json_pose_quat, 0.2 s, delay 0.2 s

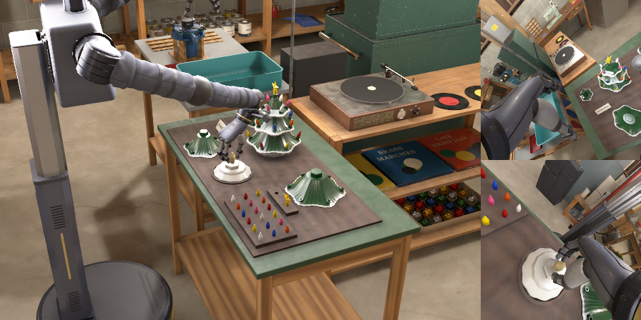R 511 -99 878, -1 0 -100, -97 -23 1, 30, tips 15 25 124, 24 69 125, 6 70 126, -10 40 66, -21 39 59. L 521 241 1308, 0 0 -100, -100 0 0, 96, tips 15 12 123, 21 -106 124, 4 -106 125, -13 -107 122, -28 -104 102. Base. Camera -143 -1928 2037, 30 80 -52, 94 -35 -1
{"right": {"position": [0.511, -0.099, 0.878], "rotation": [0.003, 0.784, -0.621, -0.002], "gripper": 0.030, "thumb": [0.015, 0.025, 0.124], "index": [0.024, 0.069, 0.125], "middle": [0.006, 0.070, 0.126], "ring": [-0.010, 0.040, 0.066], "little": [-0.021, 0.039, 0.059]}, "left": {"position": [0.521, 0.241, 1.308], "rotation": [0.000, 0.707, -0.707, 0.000], "gripper": 0.096, "thumb": [0.015, 0.012, 0.123], "index": [0.021, -0.106, 0.124], "middle": [0.004, -0.106, 0.125], "ring": [-0.013, -0.107, 0.122], "little": [-0.028, -0.104, 0.102]}, "base": [0.000, 0.000, 0.000]}

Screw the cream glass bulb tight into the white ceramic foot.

{"right": {"position": [0.511, -0.099, 0.877], "rotation": [0.003, 0.784, -0.621, -0.001], "gripper": 0.020, "thumb": [0.015, 0.030, 0.124], "index": [0.024, 0.064, 0.125], "middle": [0.006, 0.065, 0.125]}, "left": {"position": [0.520, 0.241, 1.308]}, "base": [0.000, 0.000, 0.001]}
